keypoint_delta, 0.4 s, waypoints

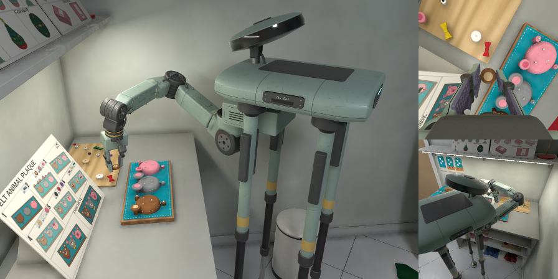R -356 638 1131, -15 96 22, 82 0 57, 32. Base. Camera 752, 0 43 90, 100 -1 0

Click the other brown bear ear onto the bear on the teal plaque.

R571506426508500501490499494 B500500500
